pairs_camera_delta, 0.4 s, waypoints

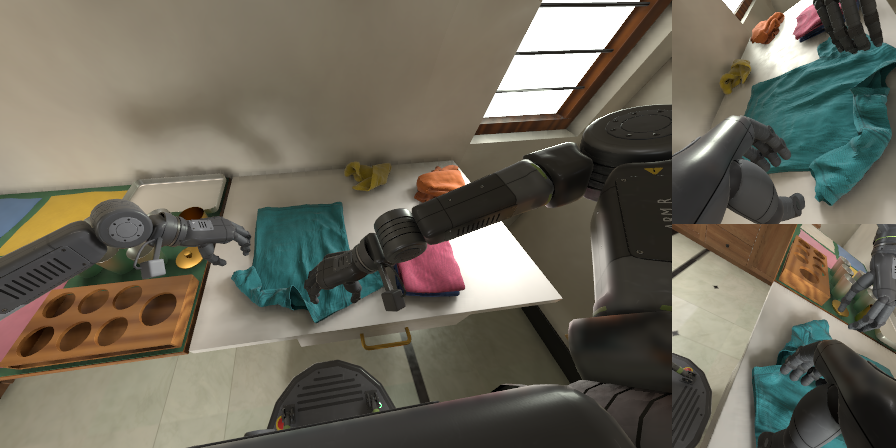R -3 165 499, -1 71 71, -100 -3 2, 70, tips 15 4 124, 21 89 126, 4 89 125, -13 90 122, -28 91 108. L -253 78 552, 4 61 79, -83 47 -31, 40, tips 15 -19 125, 21 -74 125, 4 -74 125, -12 -75 122, -28 -77 109. Base. Head -8 48. Camera 1380, 1 -64 -77

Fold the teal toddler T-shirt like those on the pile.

R: position x=-2 y=+1 z=+4 rotation rx=+0.3 ry=+0.0 rz=+0.0 grip=+1 thumb thumb_x=+0 thumb_y=+0 thumb_z=+0 index index_x=+0 index_y=-1 index_z=+0 middle middle_x=+0 middle_y=+0 middle_z=+0 ring ring_x=+0 ring_y=+0 ring_z=+0 little little_x=+0 little_y=-1 little_z=+0 | L: position x=-8 y=+25 z=-11 rotation rx=-0.2 ry=+0.3 rz=+0.1 thumb thumb_x=+0 thumb_y=-1 thumb_z=+0 index index_x=+0 index_y=+0 index_z=+0 middle middle_x=+0 middle_y=+1 middle_z=-1 ring ring_x=+0 ring_y=+0 ring_z=+0 little little_x=+0 little_y=-1 little_z=+0 | base forward=+0 left=+0 turn_left=+0.0
